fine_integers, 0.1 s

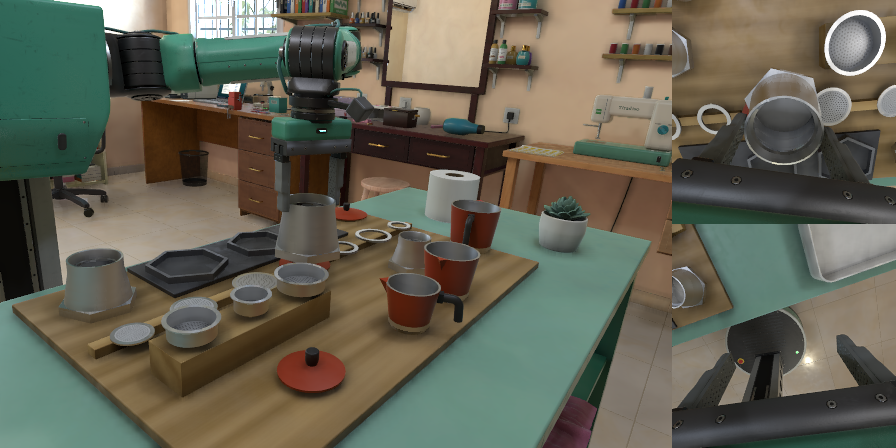R 380 -197 267, 1 0 -100, 0 -100 0, 110. L 561 303 147, 0 0 -100, -12 -99 0, 79. Base. Camera 1099 -144 337, -69 65 -31, 67 74 6
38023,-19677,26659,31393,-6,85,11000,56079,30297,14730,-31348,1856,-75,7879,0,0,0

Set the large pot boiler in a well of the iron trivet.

38042,-19677,26655,31394,-6,92,11000,52420,26436,14879,-31295,2617,8,7100,19,-12,-5
